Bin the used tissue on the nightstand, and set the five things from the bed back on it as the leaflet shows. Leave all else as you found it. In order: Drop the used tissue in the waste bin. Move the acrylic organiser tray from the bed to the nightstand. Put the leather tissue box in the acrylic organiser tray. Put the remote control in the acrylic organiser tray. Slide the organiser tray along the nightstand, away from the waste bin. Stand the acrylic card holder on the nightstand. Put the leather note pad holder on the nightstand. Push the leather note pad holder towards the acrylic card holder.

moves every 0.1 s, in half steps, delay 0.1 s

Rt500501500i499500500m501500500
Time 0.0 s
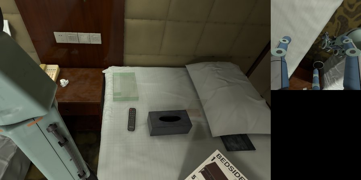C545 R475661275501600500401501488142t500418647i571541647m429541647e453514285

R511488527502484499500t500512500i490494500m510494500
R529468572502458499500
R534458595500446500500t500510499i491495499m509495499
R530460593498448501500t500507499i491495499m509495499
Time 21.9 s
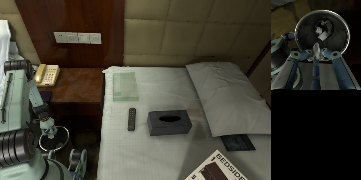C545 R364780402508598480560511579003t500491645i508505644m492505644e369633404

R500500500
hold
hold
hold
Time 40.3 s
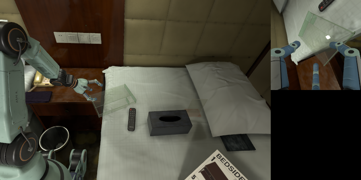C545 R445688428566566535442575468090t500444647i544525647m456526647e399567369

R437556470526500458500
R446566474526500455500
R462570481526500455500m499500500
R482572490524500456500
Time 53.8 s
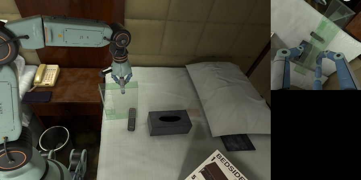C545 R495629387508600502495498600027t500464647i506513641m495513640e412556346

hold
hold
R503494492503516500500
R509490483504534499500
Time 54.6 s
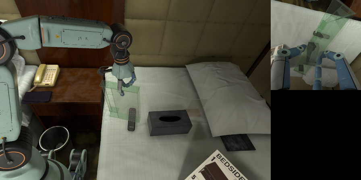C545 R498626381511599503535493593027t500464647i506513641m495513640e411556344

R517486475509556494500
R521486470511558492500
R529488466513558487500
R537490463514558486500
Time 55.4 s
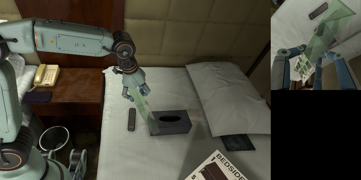C545 R519623367536593506586464537027t500464646i506513641m495513640e412555342

R591500478513520468500
R591500481510516468500
R591502484509512469500
R592504485507508468500
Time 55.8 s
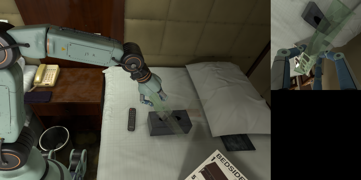C545 R539624362556582508580443521027t500464646i506513641m495513641e419557342

R589510485506506469500
R586520485503506472500
R585532484502504476500
R584538485502502479500
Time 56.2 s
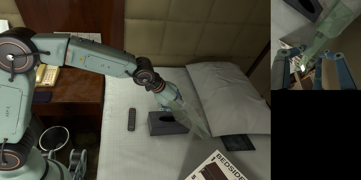C545 R559629358571570507569429516027t500464646i506513641m495513641e431561343

R584540485502504479500
R585540484499504479500
R586538485499502479500
R585536486500502477500
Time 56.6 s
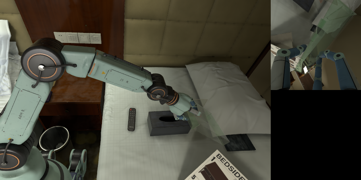C545 R578638354579561504560421513027t500464646i506513641m495513641e447569344

R585538486502502476500
R585538486500500477500
R585540486499500476500
R584542488499500476500
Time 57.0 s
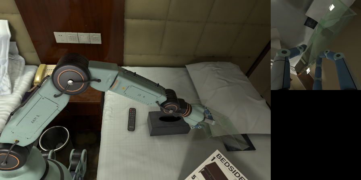C545 R597646350587549503548413512027t500464646i506513641m495513641e462581343

R581548488500500477500
R578552488500500477500
R574556486500500477500
R569558485499500479500
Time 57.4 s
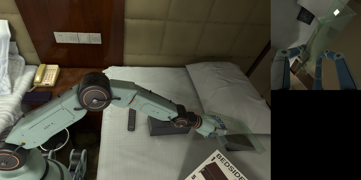C545 R614658347593537502536407511027t500464646i506513641m495513641e477598341

R558560485499498482500
R548558486500498483500
R541556488499498484500
R531552489500498486500
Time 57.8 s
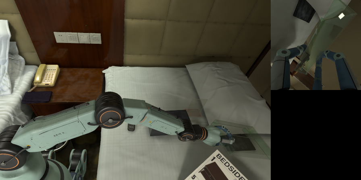C545 R626671343596528503527405512027t500464646i506513641m495513641e486617337

R524546490499500487500
R520542492499500490500
R516538493500498492500
R510532493500498492500
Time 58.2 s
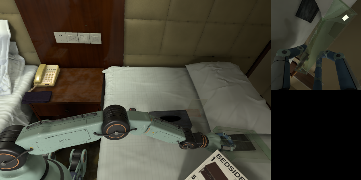C545 R630681341597523503523403512027t500464646i506513641m495514641e490631335

R506516494
R501504499
R500496500500500494500
hold
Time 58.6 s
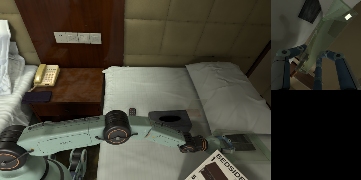C545 R631683340598522503521403512027t500464646i506513641m495514641e490634334

hold
R507502507501504493500
R513510513501508490500
R513518513499508490500
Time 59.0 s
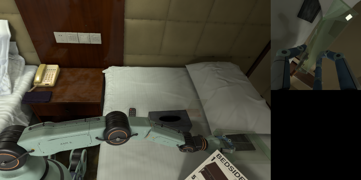C545 R633685341598519500519403512027t500464646i506513641m495514641e491639334

R510518510497504491500
R506518506496502493500
R503518503496500493500
R503518503494498494500
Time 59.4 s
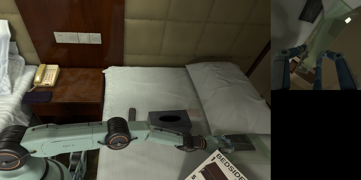C545 R634689342599517498517402514027t500464646i506513641m495514641e491649334

R503516503494498494500
R501512504494498494500
R500506506493498496500
R501504504493500496500
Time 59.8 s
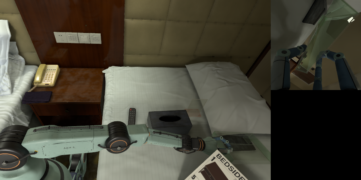C545 R634693343599516498516403520027t500464646i506513641m495514641e491654334

R503502503496500496500
hold
hold
hold
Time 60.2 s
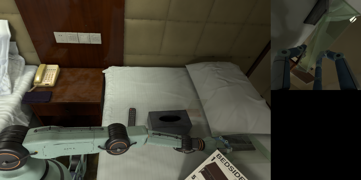C545 R634693343599515498515404522027t500464646i506513641m495514641e490656333

R494498500
R489500497500502497500
R484498496
R483498494
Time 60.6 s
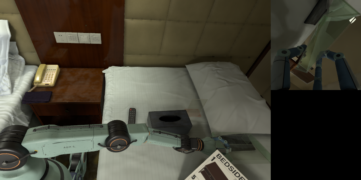C545 R632694343599515497516404522027t500464646i506513641m495514641e491650335

R480494494499502499500
R476494496500502500500
R472492497
R468492496500502500500
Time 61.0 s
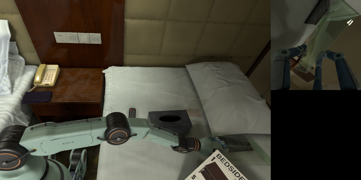C545 R627693342599516496517404522027t500464646i506513641m495514641e490639338

R463492494
R462494493
R462494493500500500500
R462494496
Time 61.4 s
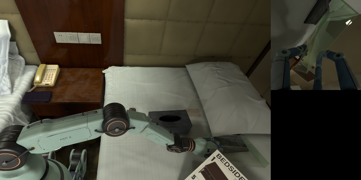C545 R619692340598518496519404522027t500464646i506513641m495514641e488628341

R462494496500502500500
R462494496
R460494494
R460494494
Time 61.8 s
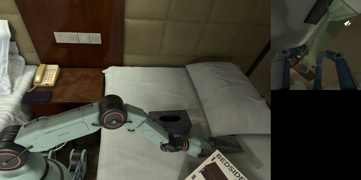C545 R610691339598519495520404522027t500464646i506513641m495514641e485619343

R465494496
R469496497500502497500
R480498497
R493496499500500497500
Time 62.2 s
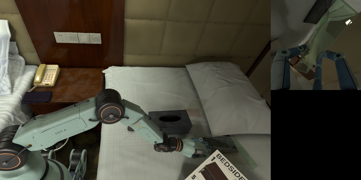C545 R604691338598520494520405522027t500464646i506513641m495514641e483614344

hold
hold
hold
R487498501
R473500501
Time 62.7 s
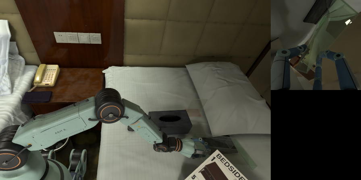C545 R604691338598520494521405522027t500464646i506513641m495514641e483613344

R456500501500502497500
R448498501
R442498501500502497500
R443498500500502497500
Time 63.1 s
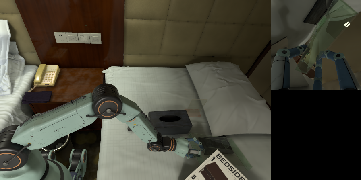C545 R594691339598520493521405522027t500464646i506513641m495514641e479608347

R448498498500502497500
R452498497
R453496498501502499500
R453496498
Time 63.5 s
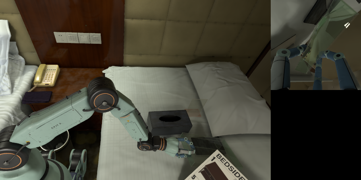C545 R582691338598520492521405521027t500464646i506513641m495514641e476603349

R456492498500500500500
R458492497499500501500
R456490495
R458490497500500500500
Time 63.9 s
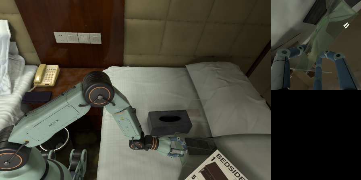C545 R572690338597522491524405521027t500464646i506513641m495514641e472597351

R458490497500500503500
R458490497
R458488497501500501500
R460488497500500503500
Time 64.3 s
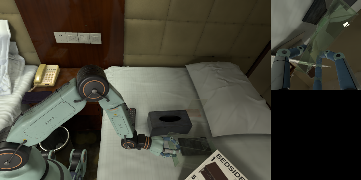C545 R563688337596525491526406521027t500464646i506513641m495514641e468591352

R462488496499500504500
R462486496500498503500
R463484494500498503500
R463484491499498504500
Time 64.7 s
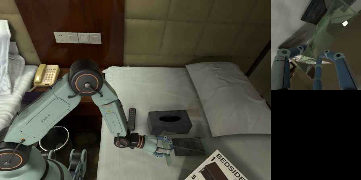C545 R554685336595529492530407521027t500464646i506513641m495514641e463585351

R466484491500496506500
R468482490500496506500
R470480487499494507500
R475480486499492507500
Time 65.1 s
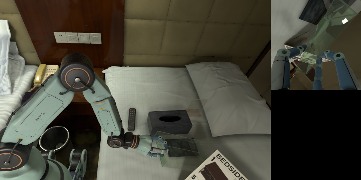C545 R546682334593536495536410523027t500464646i506513641m495514641e457578349

R477480486500492508500
R477478486500494508500
R479478484499492507500
R480478483497490508500
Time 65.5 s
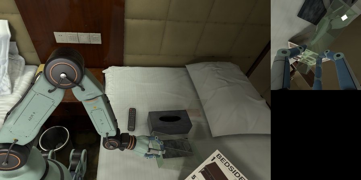C545 R542678331591542499541412525027t500464646i506514641m495514641e451572344

R485478482499490510500
R486478483499490510500
R486476483499488510500
R486476483499488510500
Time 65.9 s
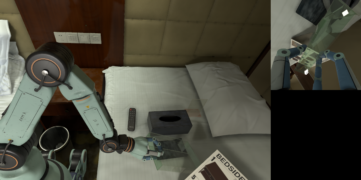C545 R539674327587549505546416530027t500464646i506514641m495514641e444566339

R487478484499490510500
R489480486497490508500
R487480484496490510500
R487480484496490510500
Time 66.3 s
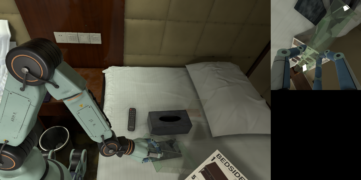C545 R536670324582557511550421535027t500464646i506514641m495514641e438562335

R487482484497490508500
R487484484497492508500
R492488489
R497494497499498501500
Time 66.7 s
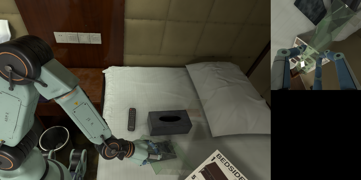C545 R533666321576563515554426540027t500464646i506514641m495514641e434559333

R500498500
hold
hold
R503500509501498499500
R504502516503496500500
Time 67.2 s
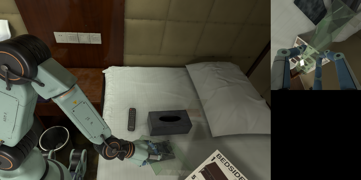C545 R533666321576563515554426540027t500464646i506514641m495514641e435559333

R503502523
R497500523501496501500
R491498514
R487498504500496503500
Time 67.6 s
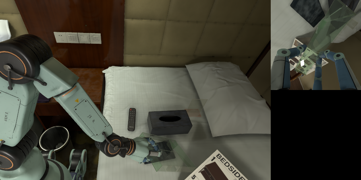C545 R533667325575564518554426540027t500464646i506514641m495514641e434559335

R480496497500494503500
R473494493499496504500
R473494493499496504500
R475494491499496504500
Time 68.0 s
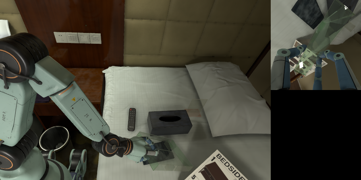C545 R529666325573566519554427542027t500464646i506514641m495514641e431558334

R477494491499498504500
R477494491497498503500
R479494493497498503500
R486494494499498504500
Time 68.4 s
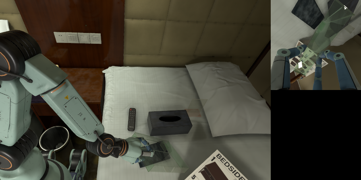C545 R524665323571568520555429543027t500464646i506514641m495513641e427557334

R501494499500500503500
R516494502501504501500
R516488504503506503500
R510480504503504503500
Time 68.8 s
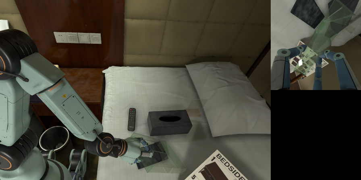C545 R525664323570569519558430542027t500464646i506514641m495513641e426556334

R506464506503504500500
R504454504503506500500
R503466503
R500486500500502500500
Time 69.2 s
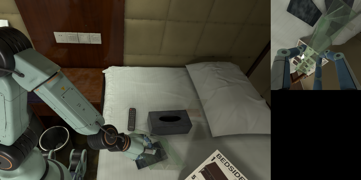C545 R526657324569570517561431538027t500464646i506514641m495514641e421555335

hold
R499496501501500496500
hold
R499496499
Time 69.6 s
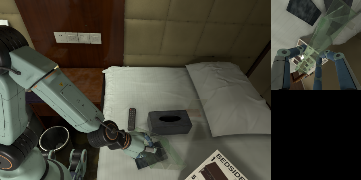C545 R526657324569570517561431538027t500464646i506513641m495514641e420555335

R500490500503500497500
R504466510506504489500
R510438521510506482500
R510422533511506477500
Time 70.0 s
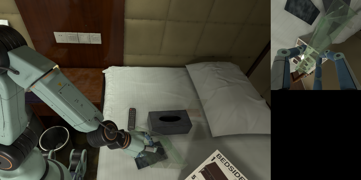C545 R527652325573567517559427535027t500464646i506513641m495514641e416554336

R508420540511506477500
R505422554513506479500
R504432566514506483500
R499454585
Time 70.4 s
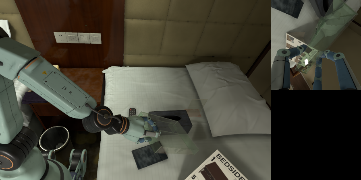C545 R529635336582554518549417526027t500464646i506513641m495514641e404553338

R498478595503502497500
R511498591499512504500
R522504574499524510500
R514486537499538510500
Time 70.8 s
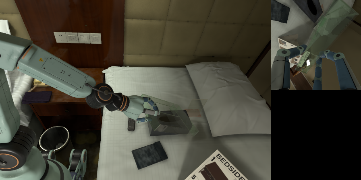C545 R531632355582556512553418521027t500464646i506513641m495514641e405554340

R496456501497546506500
R477436497496536510500
R460442514498518521500
R449456528498500530500
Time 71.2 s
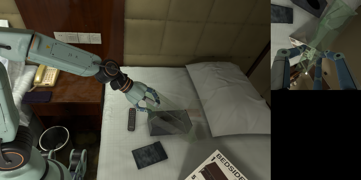C545 R528625358575565489566425507027t500464646i506514641m495514641e402554340

R443470536497488540500
R447486541495476544500
R452496542497466545500
R457500539495460541500
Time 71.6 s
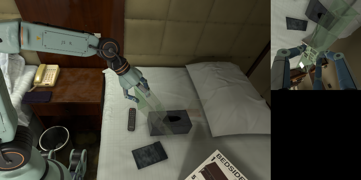C545 R515621367552585494584449518027t500464646i506513641m495514641e402554340

R464500532496454535500
R473500524493450527500
R477502517489446520500
R479506515486444517500
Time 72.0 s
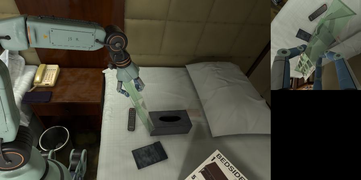C545 R507622374530595504582473551027t500464646i506514641m495514641e407555342

R479508518487444515500
R477510522489444511500
R477508525490444510500
R477508525490444510500
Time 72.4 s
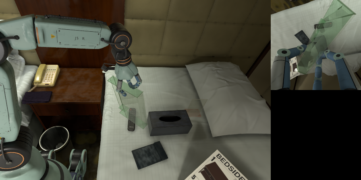C545 R501624379518598504554487583027t500464646i506514641m495514641e410555344

R483510523491444508500
R483510523491442506500
R481508524493442504500
R480508525494442506500
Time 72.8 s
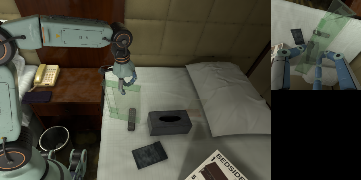C545 R497627385511599503514496599027t500464646i506514641m495514641e412556345

R481508527494442506500
R481508527496442504500
R479506527497442503500
R481504527497442500500
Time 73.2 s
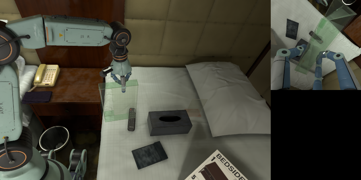C545 R492630391506600503465500594027t500464646i506514641m495514641e413557347

R483506528497442497500
R484508527497442494500
R486508528497440494500
R486508528497442494500
